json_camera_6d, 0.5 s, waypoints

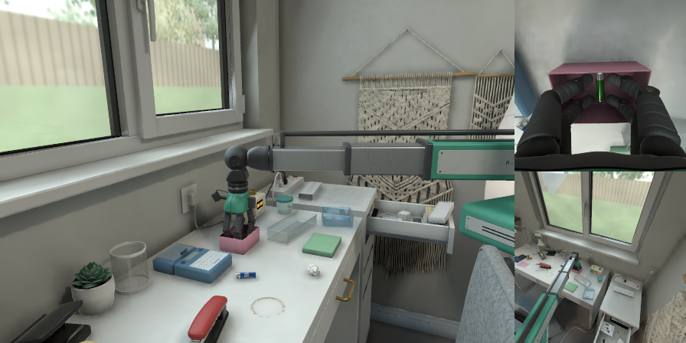R -52 202 1033, 2 97 22, 43 -21 88, 19, tips 18 -18 146, 18 17 146, -18 17 146, -18 -18 146. Camera 446, -3 -97 -22
{"arm": {"position": [-0.052, 0.202, 1.033], "rotation": [-0.901, -0.078, 0.426, 0.433, -0.211, 0.876], "gripper": 0.019, "thumb": [0.018, -0.018, 0.146], "index": [0.018, 0.017, 0.146], "middle": [-0.018, 0.017, 0.146], "ring": [-0.018, -0.018, 0.146]}}

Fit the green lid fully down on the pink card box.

{"arm": {"position": [-0.054, 0.138, 1.018], "rotation": [-0.901, -0.078, 0.426, 0.433, -0.211, 0.876], "gripper": 0.020, "thumb": [0.018, -0.018, 0.146], "index": [0.018, 0.018, 0.146], "middle": [-0.018, 0.017, 0.146], "ring": [-0.018, -0.018, 0.146]}}
